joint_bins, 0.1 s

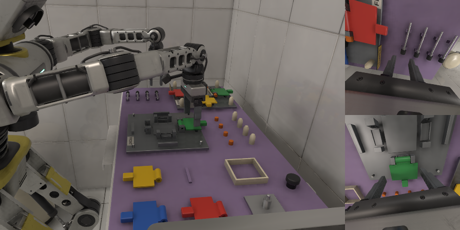R joints 101 -9 -106 40 108 -87 39, 556 33 72, 3 -2 -100, -13 99 -2, 92. L joints 95 65 -89 89 -88 96 -66, 463 386 69, -1 0 -100, -100 0 1, 34. Torso joints 333. Base. Camera 378 -732 461, 13 89 -44, 99 -13 3

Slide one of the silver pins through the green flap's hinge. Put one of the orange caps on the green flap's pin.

129 129 128 130 121 129 104 120 128 128 128 128 128 128 128 79 128 128 128 128
